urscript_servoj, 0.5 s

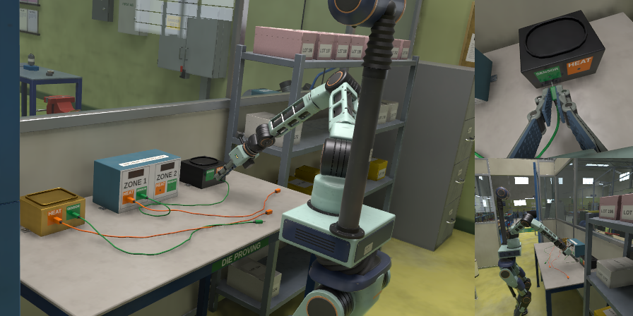R joints 64 59 45 100 71 -8 59, 651 -267 888, 67 -1 -74, 0 -100 0, 11. Torso joints 382. Base. Camera -567 1318 1515, 56 -78 -27, -79 -61 11
servoj([1.1197, 1.0365, 0.7898, 1.7374, 1.2368, -0.1428, 1.0283])
rq_move(235)
set_torso([0.382])
set_base([0.000, 0.000, 0.0000])

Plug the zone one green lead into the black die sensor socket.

servoj([1.0226, 0.9852, 0.6648, 1.7085, 1.3658, -0.0558, 0.9797])
rq_move(255)
set_base([0.000, 0.000, -0.0002])
